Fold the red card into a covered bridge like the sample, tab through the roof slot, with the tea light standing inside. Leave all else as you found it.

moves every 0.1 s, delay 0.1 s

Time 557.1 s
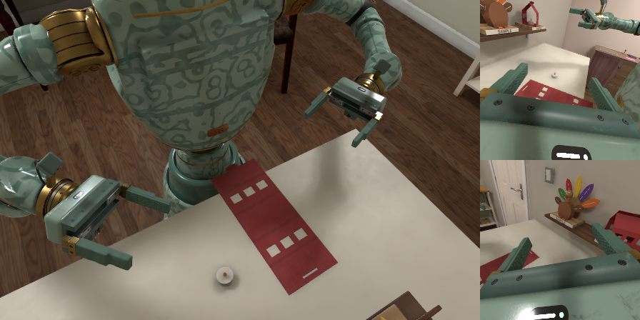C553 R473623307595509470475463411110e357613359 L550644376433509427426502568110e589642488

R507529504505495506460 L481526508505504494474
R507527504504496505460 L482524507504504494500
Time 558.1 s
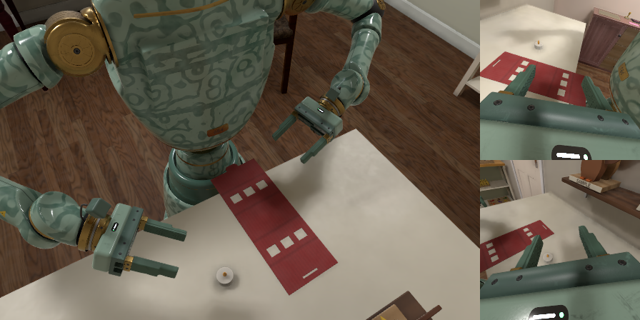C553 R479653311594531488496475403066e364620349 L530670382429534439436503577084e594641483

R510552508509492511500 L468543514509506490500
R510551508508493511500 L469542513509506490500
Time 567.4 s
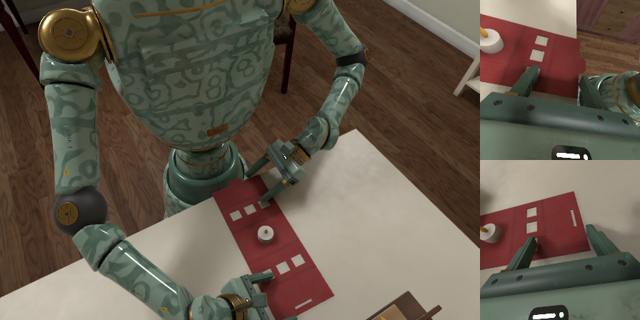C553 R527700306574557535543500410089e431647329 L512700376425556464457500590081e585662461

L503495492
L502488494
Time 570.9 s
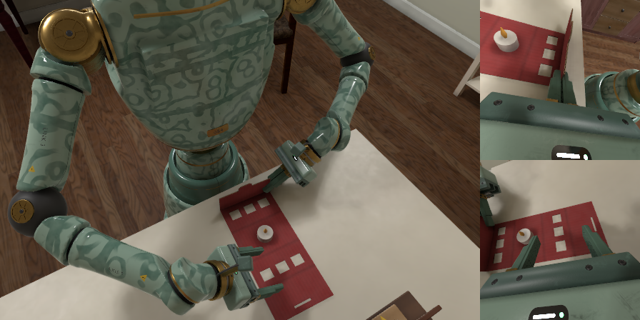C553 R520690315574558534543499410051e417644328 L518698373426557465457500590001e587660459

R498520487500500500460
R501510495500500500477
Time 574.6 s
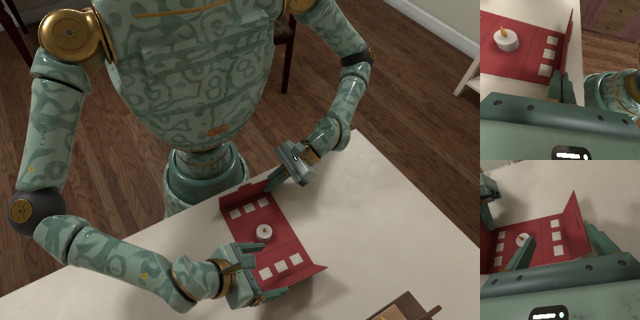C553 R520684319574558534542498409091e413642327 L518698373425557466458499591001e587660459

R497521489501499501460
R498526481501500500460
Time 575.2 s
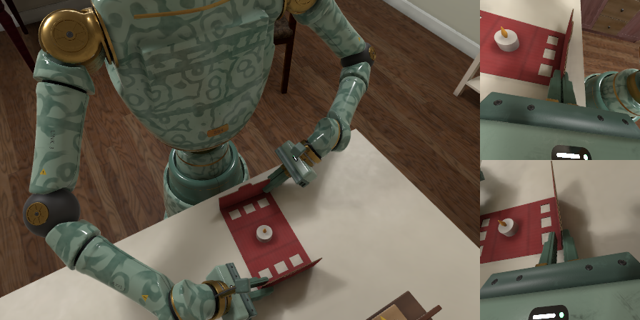C553 R519697311574557535543500410010e419646328 L518698373425557465458499591001e587660459

hold
R500500501
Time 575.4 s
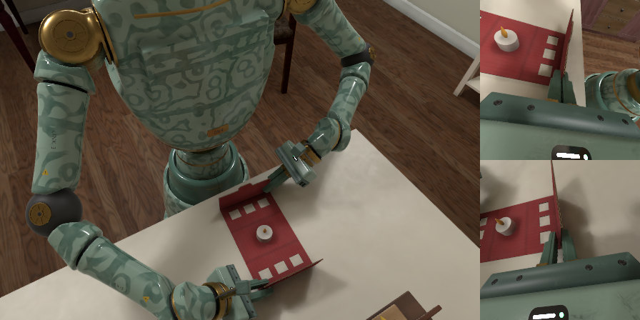C553 R519698311574557535543500410010e419647329 L518698373425557465458499591001e587660459

R500500501499500500490
hold
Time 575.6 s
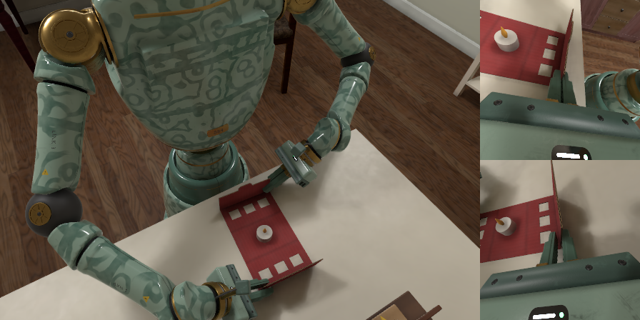C553 R520698311574557535543500410001e419647329 L518698372425557465457500590001e587660459

hold
hold
R499498500499500500500 L500500501
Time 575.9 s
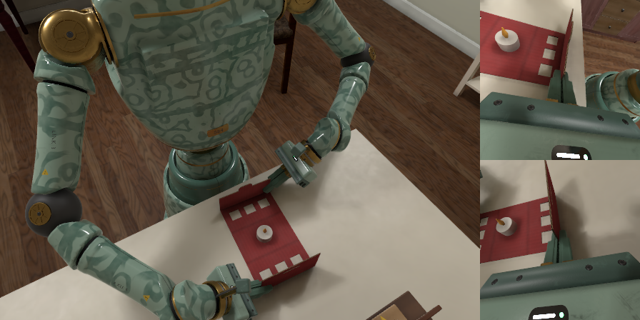C553 R520698311574557535543500410001e419647329 L518698372426557465457500590001e587660459

R499496501497500500500 L500501501
R498493503494500498500 L500501501500500500500
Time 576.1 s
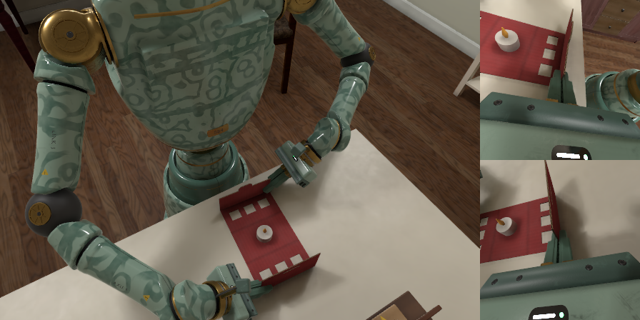C553 R519697312574557535543499410001e419647329 L518698373426557465457500590001e587660459

R497489505491500496500
R496486507488500495500
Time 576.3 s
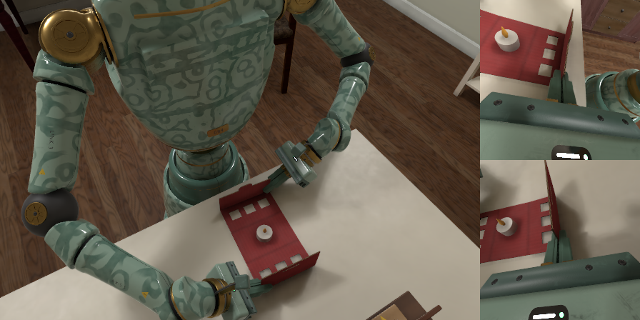C553 R519696312576557531542493410001e415646329 L518698373425557465458500591001e587660459

R496484510485499494500
R495483514484499493500
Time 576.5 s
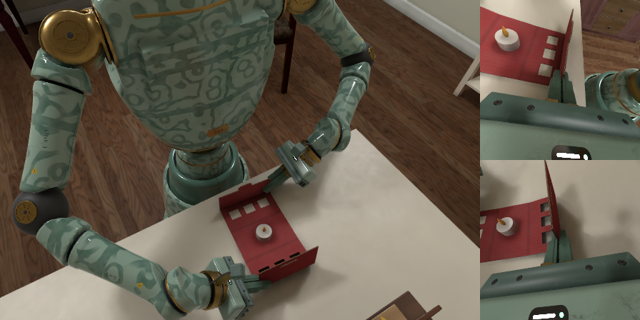C553 R518692313578557525541482411001e409645330 L518698373425556466458500591001e587660459

R493482517484499493500
R492483521485498494500
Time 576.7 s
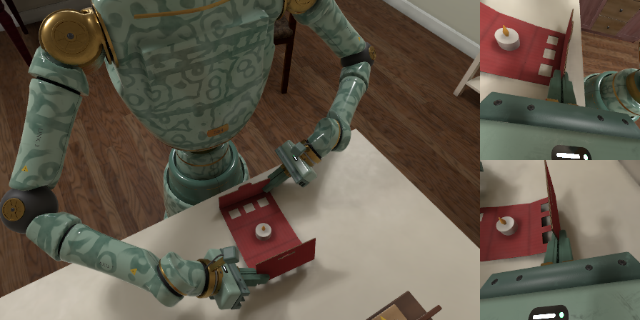C553 R517688316582555517539469414001e404645331 L518698373425557466458499591001e587660459

R491485524485498494500
R490489526485499493500
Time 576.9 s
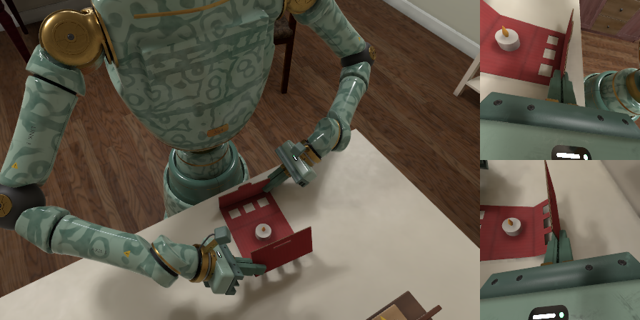C553 R515685320584552511538457418001e398643332 L518698373425557466458499591001e587660459

R488493529485499493500 L501500498
R487499531485498494500
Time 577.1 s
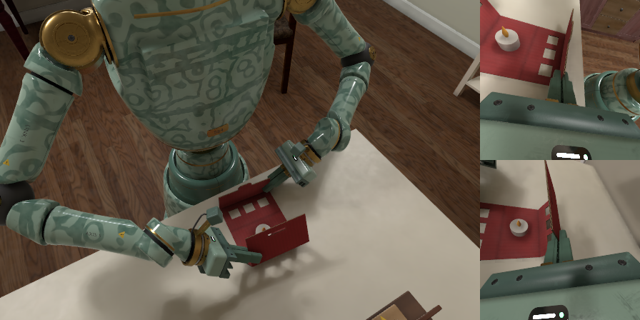C553 R513682323587549506535448422001e395643334 L518698373425557466458499591001e587660459

R488504532486497494500
R491508526490497495500
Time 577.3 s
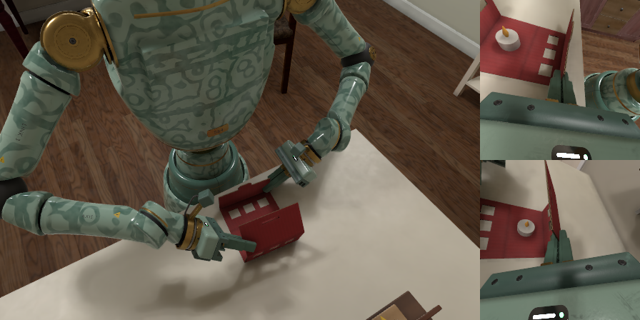C553 R510681331590544498531434431001e388648342 L518698373425557466458499591001e587660459

R495508516495498497500
R501504501503498501500
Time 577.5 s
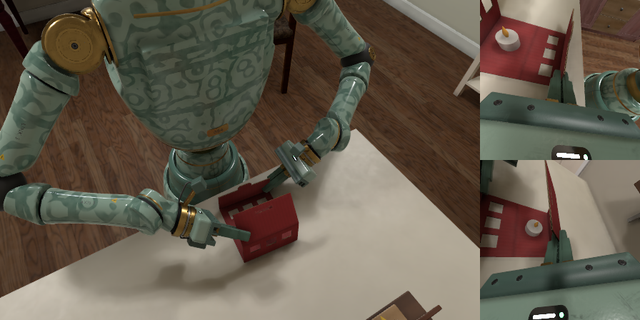C553 R508682335591540495529428437001e386650346 L517698373425557466458500591001e587660459

R507500489510498505500
R510499479515498507500 L502499499500499501500
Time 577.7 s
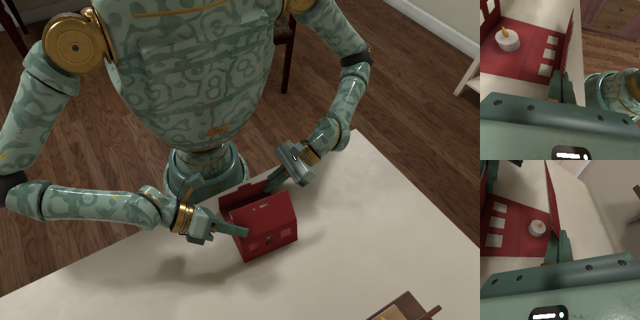C553 R508682334591541497530430435001e388648342 L517698373425557466458500591001e587660459

R511501476516499508500 L502498498502499501500
R511505475517499508500 L502495497504499503500
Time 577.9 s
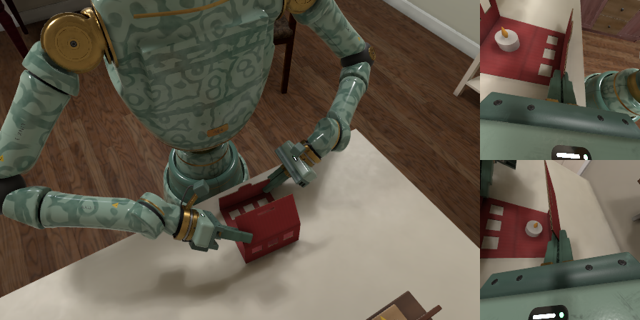C553 R510681331590544501533436430001e390646338 L518698373425557465458500591001e587660459

R510508476516500508500 L502491495507500504500
R508509481514500507500 L503487492510500505500
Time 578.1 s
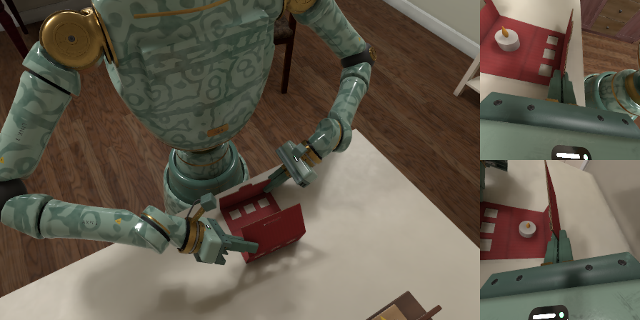C553 R513682324586550509537450422001e397641332 L518697372424557468458495591001e588660456

R506509486511500505500 L504484490513499506500
R503507493507500504500 L505482488515499507500
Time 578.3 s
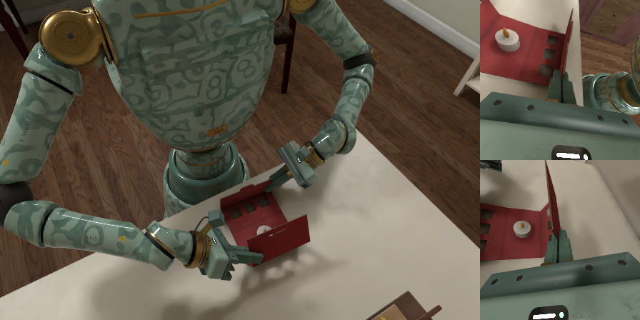C553 R515683321585552512538457418001e399641331 L518695371422556472459488590001e588660455

R501505498 L507481485516499507500
L508481481515498507500
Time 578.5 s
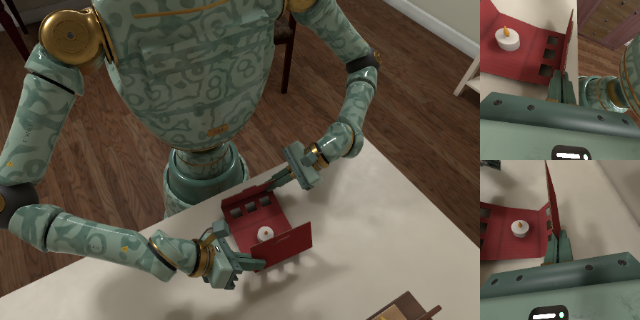C553 R516683319584553514538462416001e401641330 L520690369419555480460472587001e589658447

L509482478515498507500
L511485475515498507500
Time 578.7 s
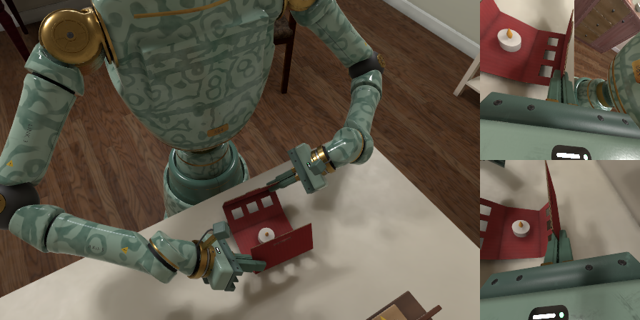C553 R516683318584553514538461416001e401641330 L521686366416552487462460584001e590658440

L512488473515498507500
L513494471515498507500
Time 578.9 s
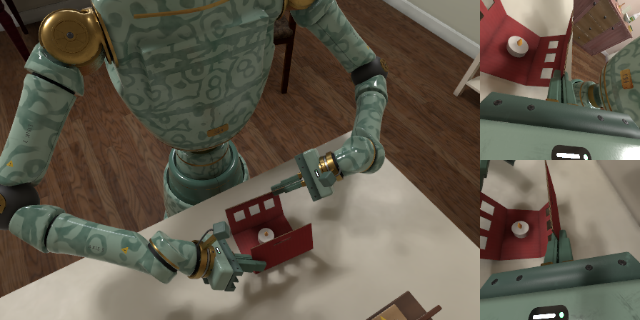C553 R516683318584553514538462416001e401641330 L524683361413549493465448578001e589656433

L514500470515497507500
R499503504500498501500 L513506473515497507500
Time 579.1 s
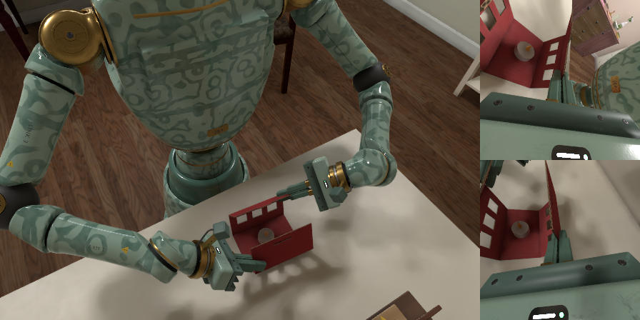C553 R516683318584553514538461416001e401641330 L526682356411546498468440573001e589655429

R497501507498498500500 L511509478514497506500
R495499510496499499500 L506507489510497504500
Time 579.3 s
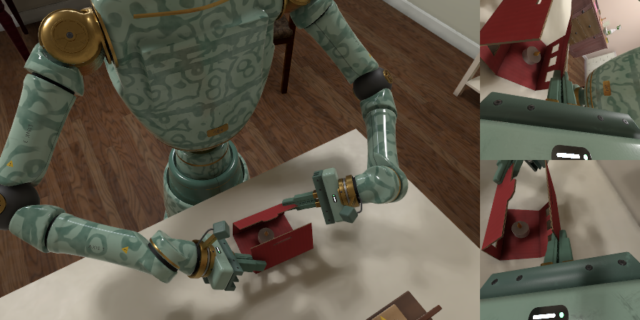C553 R516683319584553514538460417001e401641330 L529682349408539504472428563001e586653418

R494498511494499498500 L501503501507498502500
R494497511493499498500 L497499511505498502500
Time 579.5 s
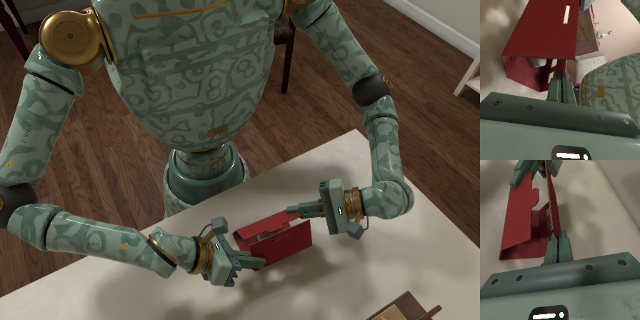C553 R515683321585552512538458418001e399641331 L529683348407536506474423559001e585653416

R493497512493499498500 L494498516504498501500
R494498511493499498500 L494499516503499501500
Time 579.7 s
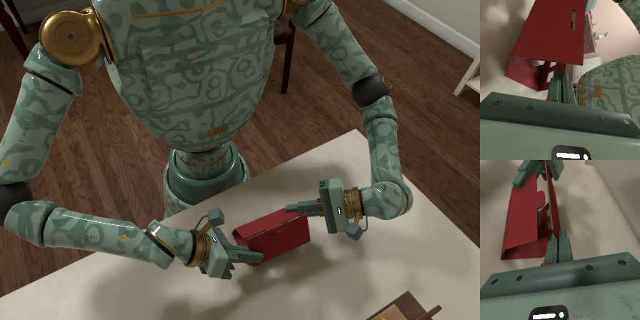C553 R514682323586550510537452420001e397641331 L529683350406534507475421555001e585654418

R494499510493500498500 L495501514502499501500
R495500507494500498500 L497501509
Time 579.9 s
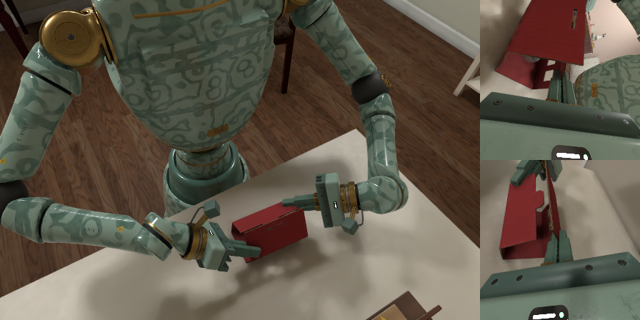C553 R513681326587548507536446424001e394642333 L527682354406533508476419553001e586655422

R497501505496499499500 L499501505499499499500
R498501503498500500500
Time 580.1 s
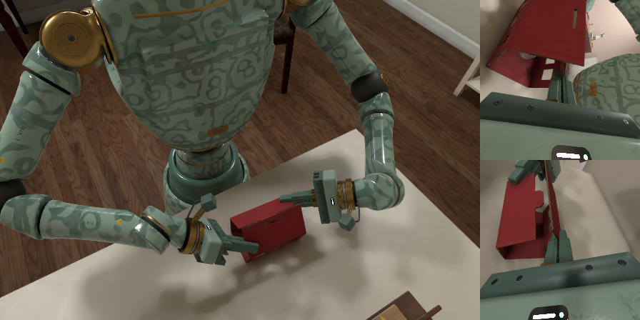C553 R512681327588547505534442426001e393642334 L526682355406533508476418553001e586656423

L501501500499499499500
hold
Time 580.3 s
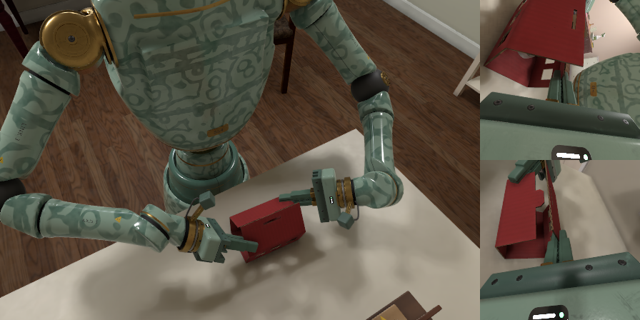C553 R512681328589546504534441427001e393643335 L526682355406533508476419553001e586656423

R499502499500500501500
hold
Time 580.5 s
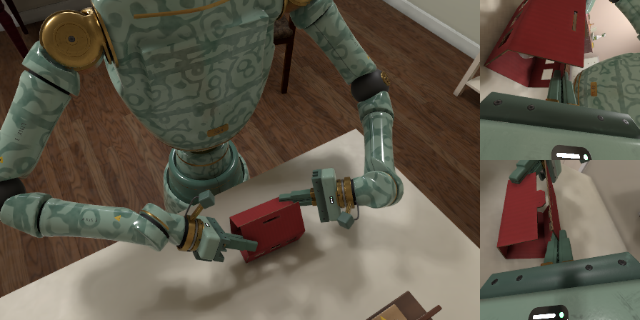C553 R512681328589546504534441427001e393643335 L526682355406533508476419554001e586656423

R499501500
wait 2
R499501501499500501500 L502501500498499499500
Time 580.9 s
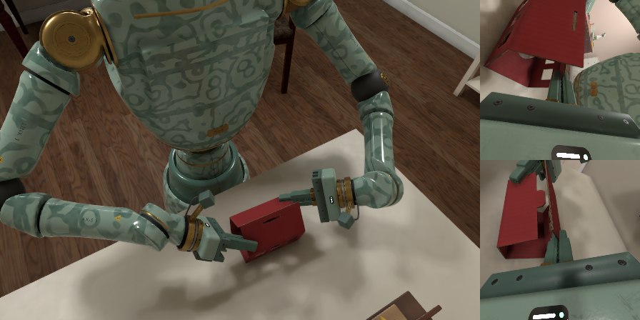C553 R512681328589546504534441427001e392643335 L526682355406533508476419553001e586656423

R498501502498500500500 L502501499496499498500
L502501498496499498500
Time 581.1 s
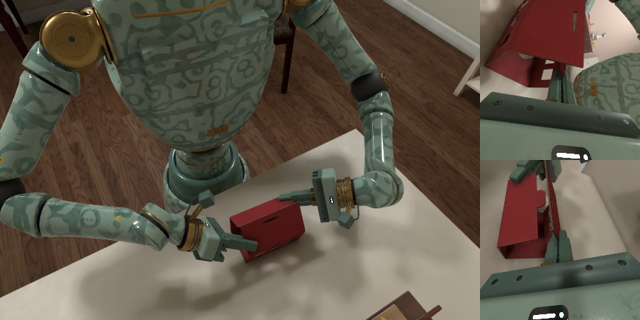C553 R512681328589546504534440427001e392643335 L526682355406534507475420555001e586655423

R498502501498500500500 L502501498497499498500
L502501499497499498500
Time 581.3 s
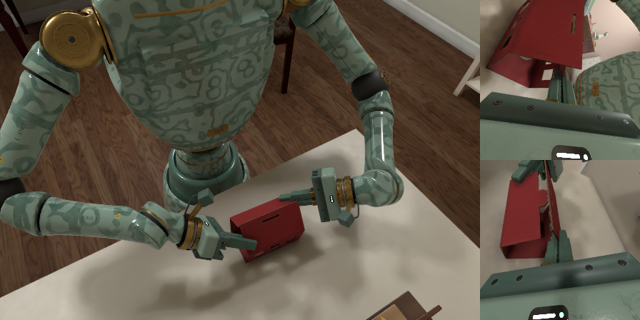C553 R512681328589545503533439428001e392643336 L526682355407535506475422557001e587655423

R498502501498500500500 L502501499497499498500
R498502502498500500500 L502501499497499498500
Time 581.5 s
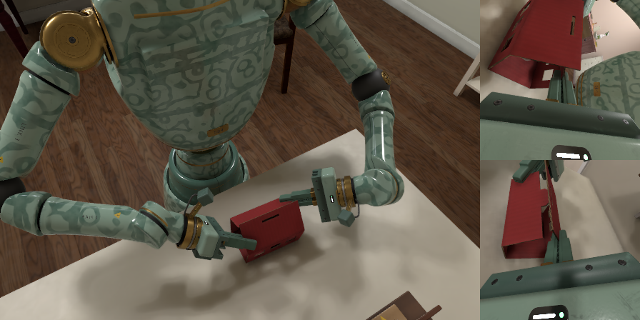C553 R511681329589545502533438429001e391644336 L526682355407536506474423558001e587655424

R498502502498500500500 L502501499497499498500
L502501499
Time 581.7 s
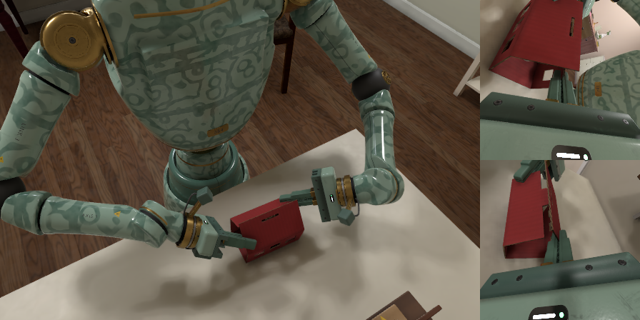C553 R511681329590544501532436430001e391644337 L526682355407537505473424560001e587655424

R499502500499499501500
R499502500 L502501499499499499500
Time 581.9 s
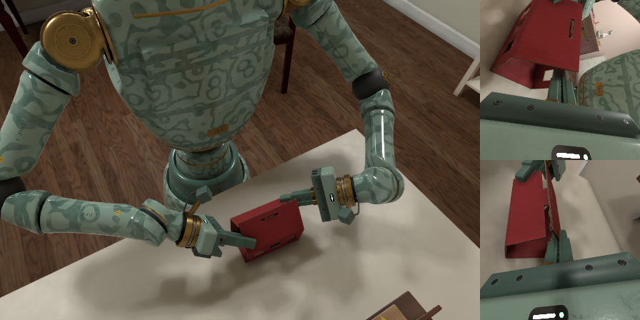C553 R511681329590544501532435431001e391644337 L526682354407537505473425560001e587655424

R499502500500500501500
hold
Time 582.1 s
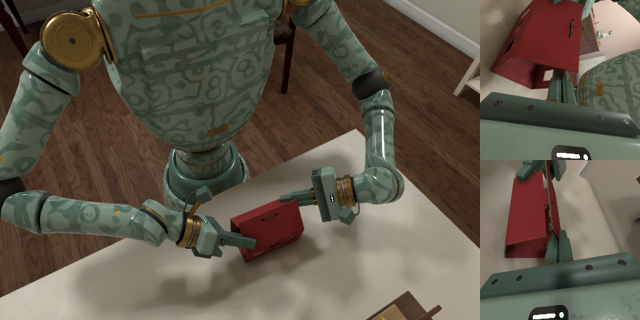C553 R511681329590544501532435432001e391644337 L526682354407537504473425560001e587655424

hold
R498502503499500501500 L501501501498499499500
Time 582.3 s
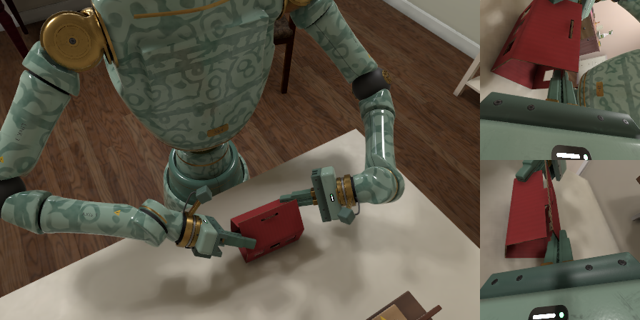C553 R511681329590543501532435431001e391644337 L526682354407538504473425561001e587655424

R497502504497500500500 L501501502497499499500
R497502504496500500500 L501501501495499498500
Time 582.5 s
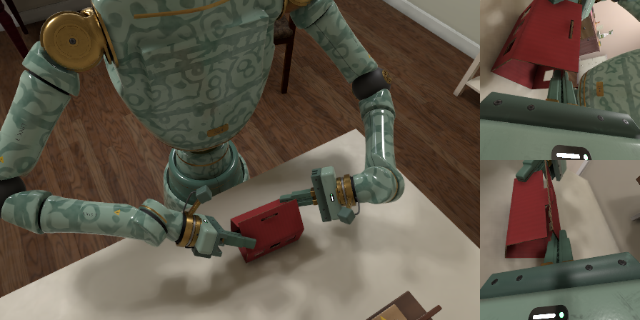C553 R511681330590543500532434432001e390645338 L526682355408538504472426562001e587655425

R498502503496500500500 L502501499495499498500
R498502502496500500500 L503501499495499498500
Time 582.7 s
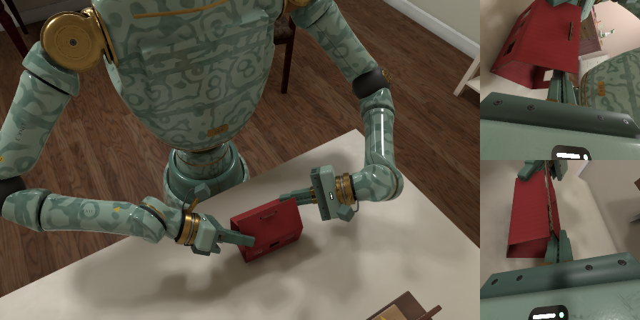C553 R511681331591542499531432434001e390646339 L526682355408539503472428563001e588655425

R499502501496500500500 L503501499496499498500
R499502501
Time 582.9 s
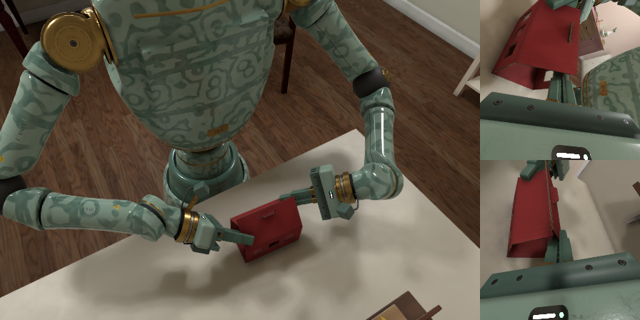C553 R510681331591541498530429436001e389647340 L526682355409540502471431566001e588655426

R499502500 L502501499498499499500
hold
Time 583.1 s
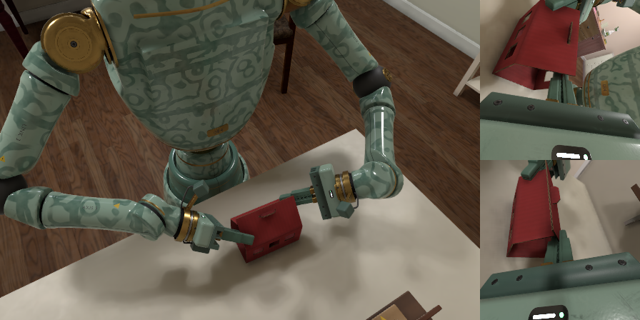C553 R510681331592540497530428437001e389647341 L526682355409541502471431566001e588655426

hold
R499502500500500501515 L502501499499498499515
hold
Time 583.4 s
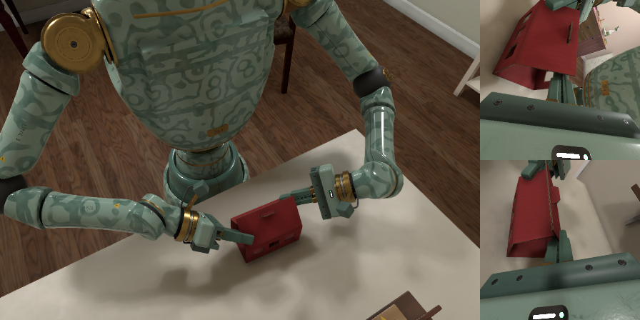C553 R510681331592540497530428437001e389647341 L526682355409541502470431566001e588655426

hold
L500500500499500500500
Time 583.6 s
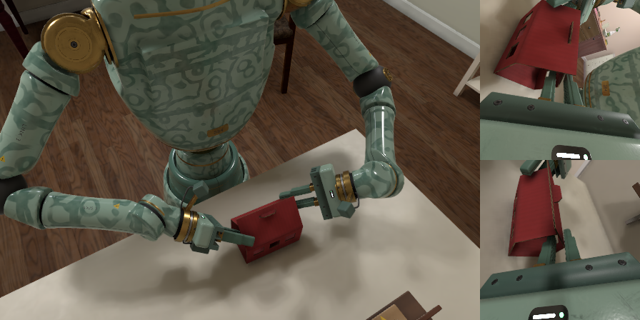C553 R510682331591541497530429437016e389647341 L527682354409541500469432566016e588655426

hold
hold
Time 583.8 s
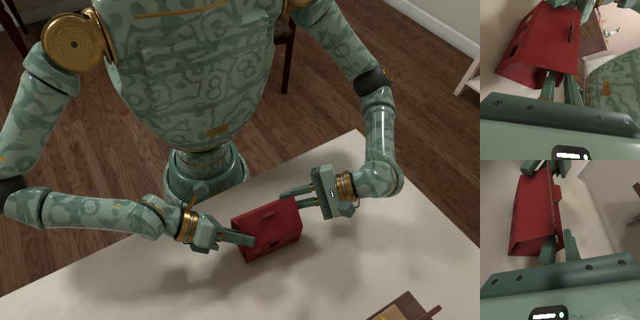C553 R510682331591541497530428437016e389647341 L527682354409541500469432567016e588655426

R495498500 L504498501
R489495500 L510495501
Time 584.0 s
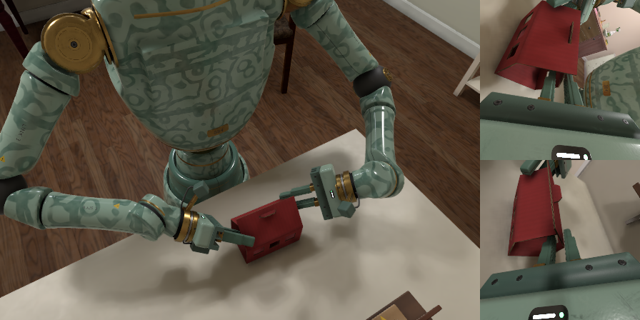C553 R510682331591541497530428437016e388647341 L527682354409541500469432567016e588655426

R481492500 L518492501e506495504
R474489499501500501500 L525490502499500500500e509493505
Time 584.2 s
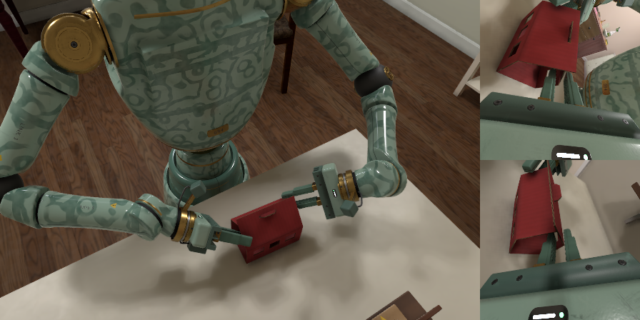C553 R508681331591541497530428437016e387646341 L529681354409541500469432567016e589654427

R470489497504499502500 L529489505496500498500e512490509
R470491495508499503500 L530489507493500497500
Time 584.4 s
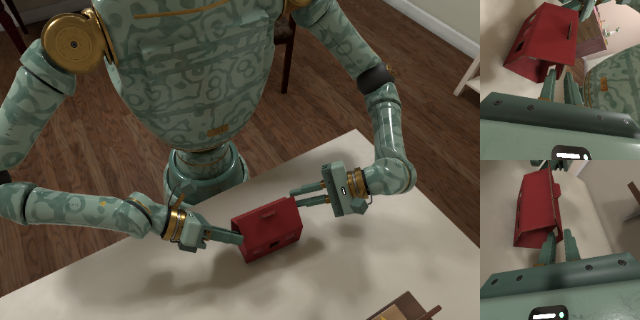C553 R501678331591542498531430436016e380637340 L536679355409542499469433568016e592652429

R470492491512500505500 L530490509490501495500
R472493490514501506540 L529492511487501494540
